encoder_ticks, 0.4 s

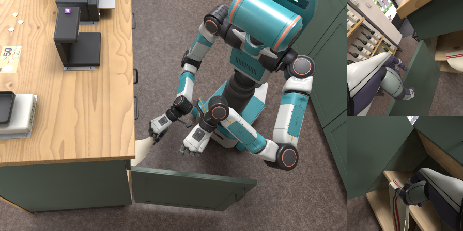R joints 12 16 -26 115 -29 -64 50, 543 -151 507, 33 -9 -94, 91 -23 34, 0, tips 33 45 119, 21 50 119, 5 32 96, -9 29 92, -21 31 87. L joints 78 28 -56 118 38 -107 64, 575 47 758, 0 1 -100, -100 0 0, 28, tips 15 -13 122, 21 -80 123, 6 -32 96, -10 -31 98, -17 -32 87. Torso joints 149. Camera 1000 205 1769, -43 -25 -87, -64 76 9
2184,2233,1755,3357,1723,1324,2620,0,33,45,119,21,50,119,5,32,96,-9,29,92,-21,31,87,2937,2364,1412,3393,2477,836,2779,28,15,-13,122,21,-80,123,6,-32,96,-10,-31,98,-17,-32,87,149

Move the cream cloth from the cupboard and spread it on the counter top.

2270,2246,1779,3521,1912,1065,2468,0,32,49,118,21,46,118,5,32,96,-9,29,92,-22,31,87,2938,2364,1412,3394,2477,835,2779,29,15,-13,122,21,-80,123,6,-32,97,-9,-29,94,-17,-32,88,148
